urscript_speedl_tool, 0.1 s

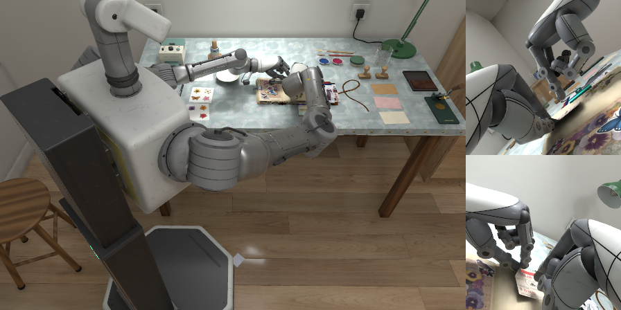R 259 861 1202, 8 85 51, 36 -50 79, 0, tips 22 48 87, 19 52 135, 6 47 81, -11 43 72. L 236 877 1247, 71 70 10, -70 71 4, 0, tips 18 -46 134, 17 -59 136, 7 -48 73, -11 -45 65. Camera 1666, 0 75 67, 100 0 0

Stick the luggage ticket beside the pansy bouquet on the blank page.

speedl(in_tool([0.000, 0.000, 0.000, 0.00, 0.00, 0.00]), a=5) # right
rq_move(255) # right
set_thumb([0.000, 0.000, 0.000]) # right
set_index([0.000, 0.000, 0.000]) # right
set_middle([0.000, 0.000, 0.000]) # right
set_ring([0.000, 0.000, 0.000]) # right
speedl(in_tool([0.000, 0.000, 0.000, 0.00, 0.00, 0.00]), a=5) # left
rq_move(255) # left
set_thumb([0.000, 0.000, 0.000]) # left
set_index([0.000, 0.000, 0.000]) # left
set_middle([0.000, 0.000, 0.000]) # left
set_ring([0.000, 0.000, 0.000]) # left
